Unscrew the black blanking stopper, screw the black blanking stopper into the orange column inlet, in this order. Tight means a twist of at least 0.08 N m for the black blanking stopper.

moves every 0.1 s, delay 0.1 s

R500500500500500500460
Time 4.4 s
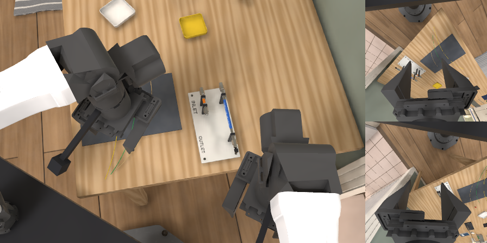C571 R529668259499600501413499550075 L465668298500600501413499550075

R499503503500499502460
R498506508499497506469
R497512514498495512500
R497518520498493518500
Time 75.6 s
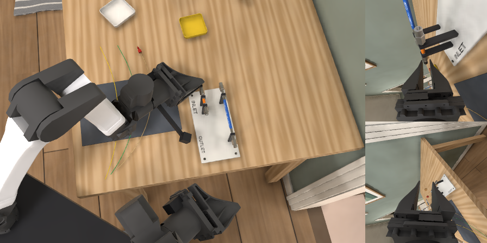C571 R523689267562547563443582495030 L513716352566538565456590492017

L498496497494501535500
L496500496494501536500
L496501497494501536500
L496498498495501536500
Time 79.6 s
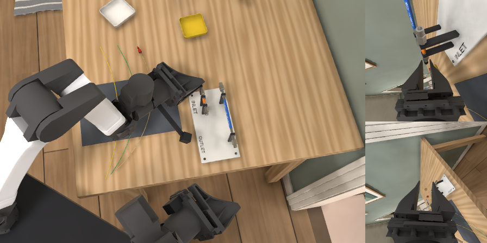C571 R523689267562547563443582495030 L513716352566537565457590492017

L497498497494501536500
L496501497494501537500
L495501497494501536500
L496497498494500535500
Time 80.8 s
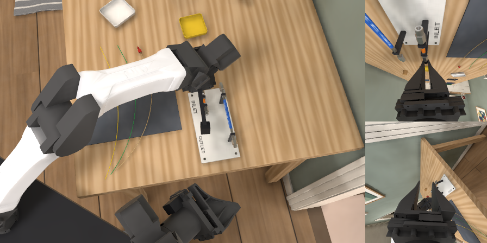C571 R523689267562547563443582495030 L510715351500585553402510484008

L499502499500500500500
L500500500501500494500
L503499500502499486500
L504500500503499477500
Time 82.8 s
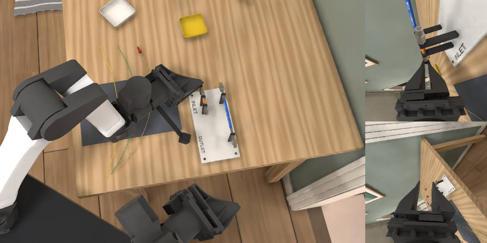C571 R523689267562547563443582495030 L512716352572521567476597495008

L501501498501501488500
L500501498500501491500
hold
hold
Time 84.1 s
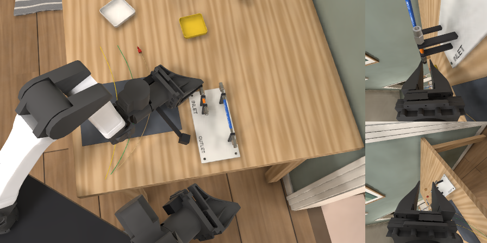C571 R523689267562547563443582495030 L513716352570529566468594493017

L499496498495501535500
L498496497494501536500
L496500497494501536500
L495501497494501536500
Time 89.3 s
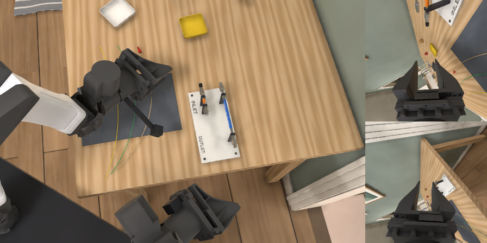C571 R523689267562547563443582495030 L489703353555541573454588485043

hold
hold
hold
hold
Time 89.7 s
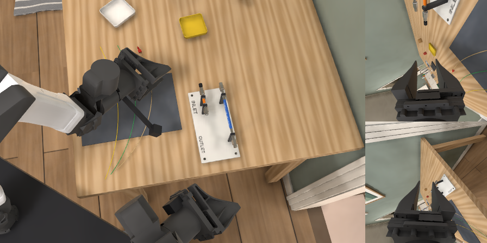C571 R523689267562547563443582495030 L489703353554542573454587484046

L498497502
hold
hold
hold
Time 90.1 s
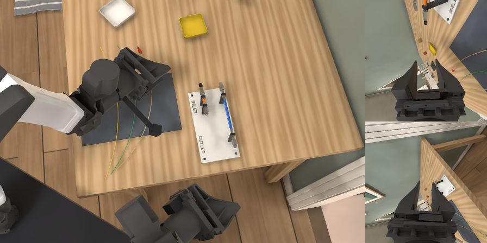C571 R523689267562547563443582495030 L489703353554542573454587484046

hold
hold
hold
hold
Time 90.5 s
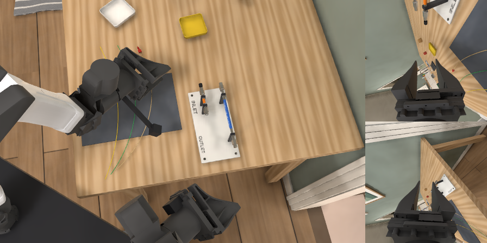C571 R523689267562547563443582495030 L489703353554542573454587484046

done
